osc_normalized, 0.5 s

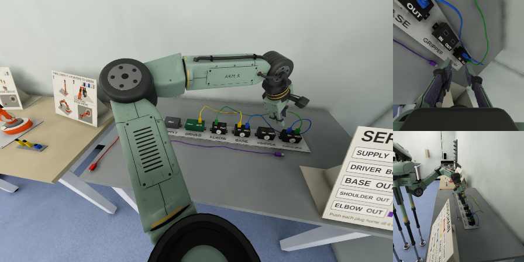R 699 -273 167, 25 -50 -83, 66 -54 53, 30. Base. Camera 237 10 503, 71 9 -70, 12 -99 0

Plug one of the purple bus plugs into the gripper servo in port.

[-0.080, 0.123, -0.109, -0.227, 0.315, 0.136, 0.50, 0.000, 0.000, 0.000]
